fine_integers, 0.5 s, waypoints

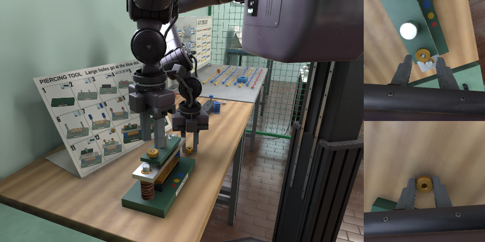R 258 -147 21, -1 0 -100, -100 9 1, 26. L 388 46 162, 0 0 -100, -50 86 0, 38. Base. Camera 422 571 427, -17 -90 -39, -98 19 0
25768,-14685,2115,21169,-23127,-27,2631,38837,4621,16235,-8207,30317,-8,3836,0,0,0

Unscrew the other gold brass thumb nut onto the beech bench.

25739,-14694,1470,21187,-23139,-34,1654,38968,4468,12963,-8295,30313,58,2035,-7,-2,0
